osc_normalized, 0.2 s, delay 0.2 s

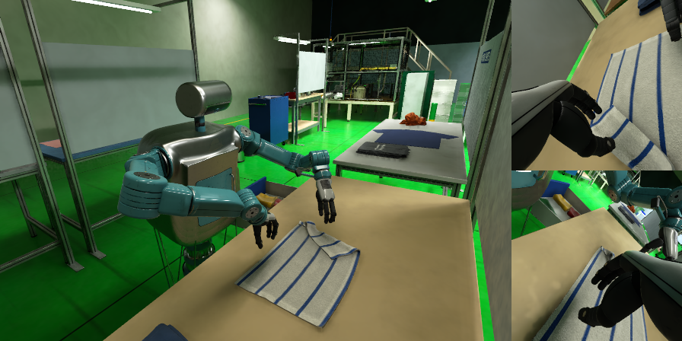R 414 -48 895, -1 6 -100, -4 100 6, 45, tips 15 17 124, 21 77 126, 4 77 125. L 530 172 917, 5 -3 -100, -71 70 -6, 46, tips 15 -17 124, 21 -77 125, 4 -77 125. Base. Camera 876 -701 1435, -57 75 -34, 80 59 -3

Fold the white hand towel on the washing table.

[0.028, 0.142, -0.020, -0.016, 0.003, -0.012, 0.05, 0.000, 0.000, 0.000, 0.000, 0.000, 0.000, 0.000, 0.000, 0.000, 0.152, -0.144, -0.039, 0.030, -0.012, -0.168, 0.05, 0.000, 0.000, 0.000, 0.000, 0.000, 0.000, 0.000, 0.000, 0.000, 0.000, 0.000, 0.000]
